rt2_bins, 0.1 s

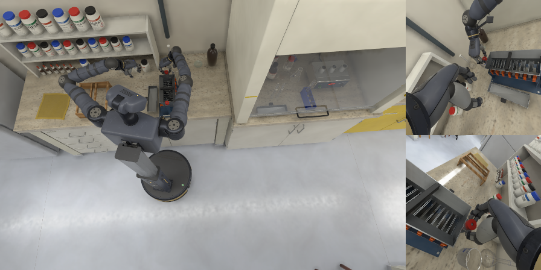R 633 10 221, 0 0 -100, -27 96 0, 27, tips 15 22 124, 24 64 125, 6 63 125, -10 40 66, -22 39 60. L 470 161 384, 0 0 -100, -87 50 0, 46, tips 15 -16 124, 24 -77 126, 7 -77 125, -10 -40 66, -21 -39 60. Base. Camera -382 -475 1690, 35 7 -93, 18 -98 -1

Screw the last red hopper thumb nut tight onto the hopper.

0 128 128 128 128 128 119 194 128 131 128 128 126 128 128 128 128 128 128 128 128 128 128 128 128 128 128 128 128 133 128 128 128 128 128 128 128 128 128 128 128 128 128 128 128 128 128 128
